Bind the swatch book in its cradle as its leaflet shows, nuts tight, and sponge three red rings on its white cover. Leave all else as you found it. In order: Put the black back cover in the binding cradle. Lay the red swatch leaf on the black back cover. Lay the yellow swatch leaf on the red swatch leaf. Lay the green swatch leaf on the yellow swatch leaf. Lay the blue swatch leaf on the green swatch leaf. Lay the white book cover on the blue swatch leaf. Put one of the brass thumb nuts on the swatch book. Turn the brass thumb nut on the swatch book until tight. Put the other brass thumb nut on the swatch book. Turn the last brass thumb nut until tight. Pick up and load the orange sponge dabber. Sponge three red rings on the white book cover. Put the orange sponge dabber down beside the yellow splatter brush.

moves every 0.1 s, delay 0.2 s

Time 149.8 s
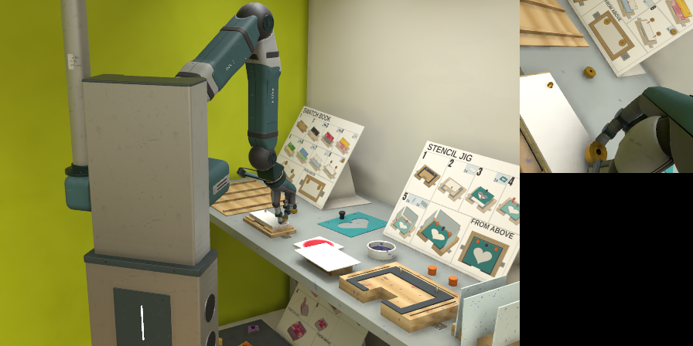C516 R518660696500600500565500576009t513529625i517562625m506545569e496519666

Rt503497499i499505500
Rt499497499i501504499
Rt493499500i507502500
Rt486503500i512498500
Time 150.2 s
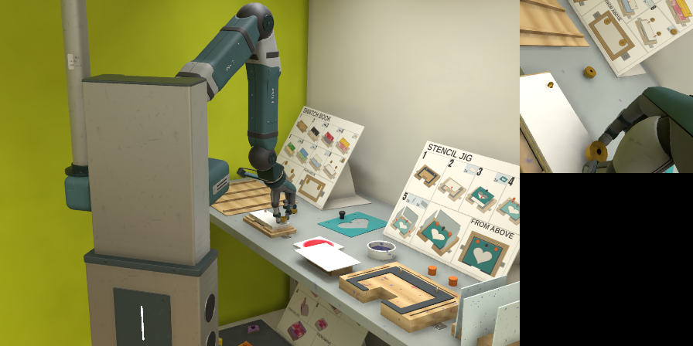C516 R518660697500600500565500576014t516526624i515566625m506545569e496520666

Rt485507500i514494500
Rt490508500i509492500
Rt499510500i502491499
Rt506512499i495489498
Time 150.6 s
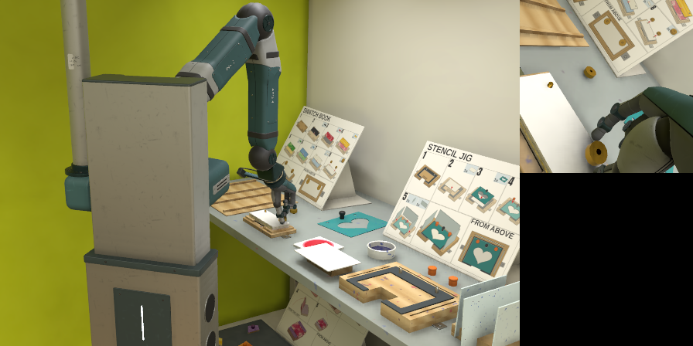C516 R518660697500600500565500576008t501531624i530562625m506545569e496519666

Rt509512499i493488497
Rt510507499i495492497
Rt510506499i495492497
Rt511507498i495492496
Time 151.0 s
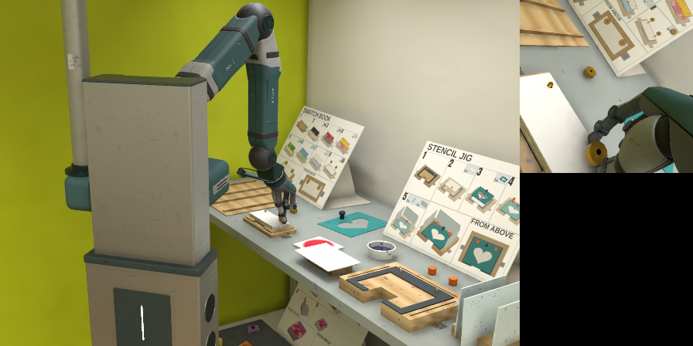C516 R518660697500600500565500576001t503535625i528558625m506545569e496519666

Rt511507498i494492496
Rt512508497i494492496
Rt512509497i493492496
Rt512511497
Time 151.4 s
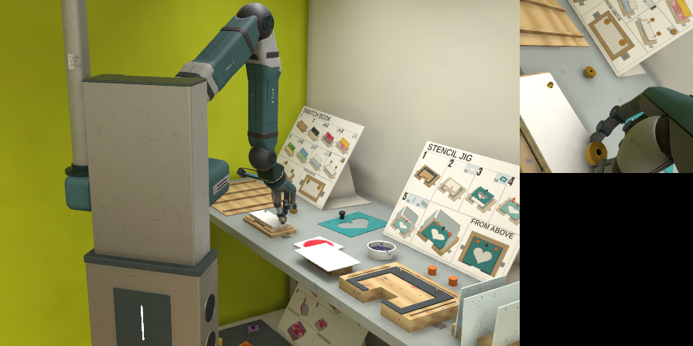C516 R518660697500600500565500576005t506532624i524560625m506545569e496520666

Rt511512497i495490497
Rt510513496
Rt505499499i498502500
Rt503496500i499505500
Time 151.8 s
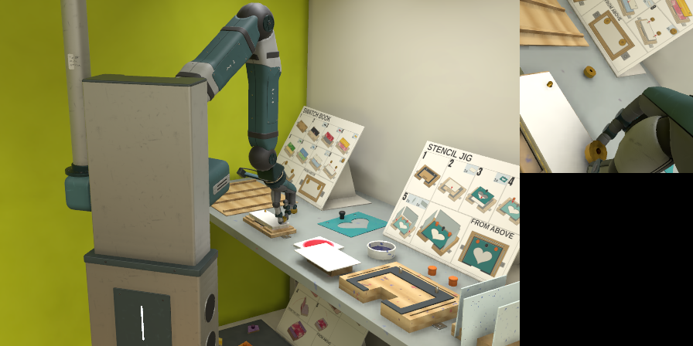C516 R518660696500600500565500576009t514530625i516562625m506545569e496520666

Rt502496500
Rt496498500i504503500
Rt489502500i510499500
Rt485506500i515495500
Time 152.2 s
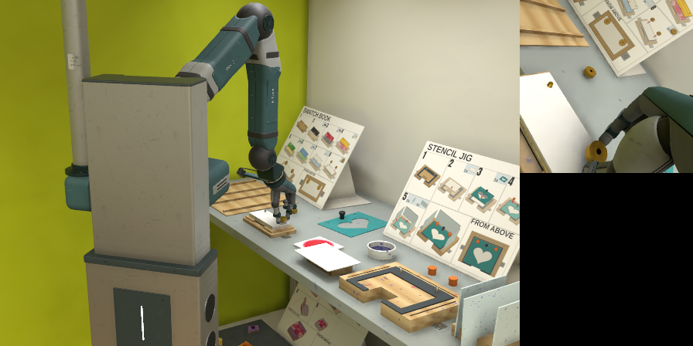C516 R518660697500600500565500576015t515526625i516567625m506545569e496519666

Rt487508500i513493500
Rt495509499i505492499
Rt504511499i497490498
Rt509512499i493488497
